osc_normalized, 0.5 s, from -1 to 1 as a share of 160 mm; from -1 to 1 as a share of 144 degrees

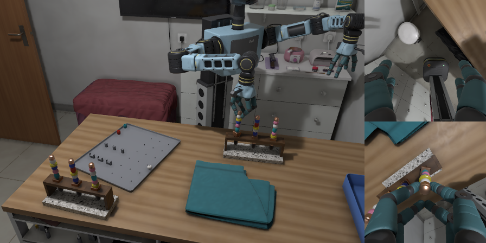R 476 -333 1043, 1 -1 -100, -98 -21 0, 10, tips 19 -13 130, 19 13 130, -19 5 128, -19 -8 128. L 561 186 1140, 0 0 -100, 0 -100 0, 112, tips 19 66 131, 19 -66 131, -19 -66 131, -19 66 131. Base. Camera 1245 -1132 1657, -72 47 -52, 55 84 0

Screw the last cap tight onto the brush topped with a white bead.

[0.123, -0.086, 0.000, -0.005, -0.002, -0.421, 1.00, 0.000, 0.000, 0.000, 0.000, 0.000, 0.000, 0.000, 0.000, 0.000, 0.000, 0.000, 0.000, 0.000, 0.000, 0.000, 0.000, 0.000, 0.000, -1.00, 0.000, 0.000, 0.000, 0.000, 0.000, 0.000, 0.000, 0.000, 0.000, 0.000, 0.000, 0.000, 0.000, 0.000, 0.000]
